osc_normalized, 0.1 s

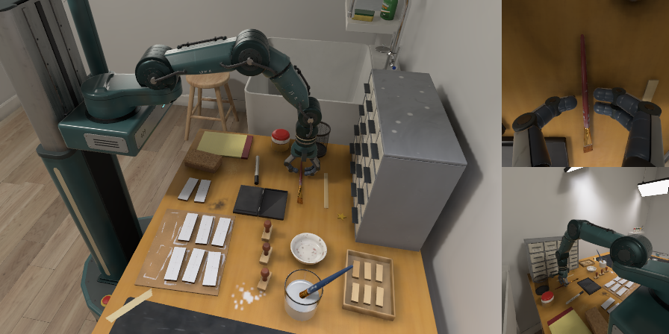R 584 103 8, 0 0 -100, 100 6 0, 18, tips 0 -16 108, 10 15 109, -10 16 109. Camera 580 -717 746, -14 74 -66, 98 19 0

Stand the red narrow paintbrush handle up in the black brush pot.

[0.000, 0.000, 0.000, 0.000, 0.000, 0.000, 0.66, 0.000, 0.000, 0.000, 0.000, 0.000, 0.000, 0.000, 0.000, 0.000]
